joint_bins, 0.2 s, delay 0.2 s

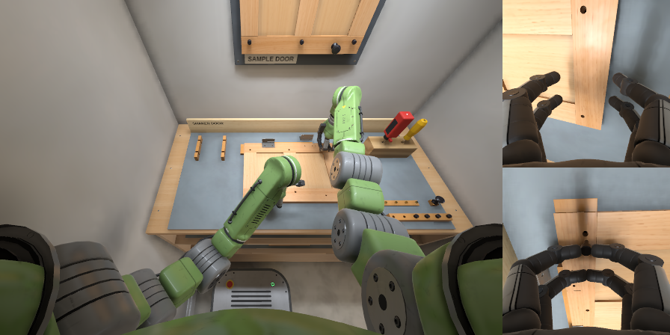R joints 13 41 29 26 139 119 -54, 656 -331 54, 0 0 -100, -100 0 0, 9, tips 18 -12 130, 18 13 130, -18 6 130, -18 -6 130. L joints -45 -3 37 90 109 147 160, 423 -81 66, 26 -1 -97, -97 0 -26, 69, tips 19 42 147, 18 -43 146, -18 -43 147, -18 42 146. Torso joints 721. Base. Head 0 56. Camera 105 -2 705, 56 0 -83, 0 -100 0

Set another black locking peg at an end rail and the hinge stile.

131 132 123 127 131 123 128 0 127 130 127 128 124 126 128 125 126 128 131 126 128 128 128 128 128 128 128 140 128 128 128 128 128 128 128 128 128 128 128 128 128 128 128 128 128 128
